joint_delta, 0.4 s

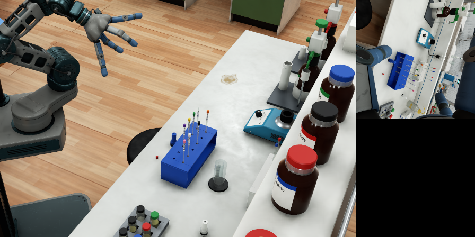R joints -37 17 -61 129 59 51 17, 414 -36 341, 75 -30 -59, 18 -77 61, 123, tips 0 -70 157, 124 0 138, 0 72 158, -124 0 138. Torso joints 580. Camera 99 -1512 1253, 26 73 -63, 95 -30 4

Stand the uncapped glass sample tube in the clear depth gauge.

R853225544499328577216464t500520500i500500499m500481500r500500499
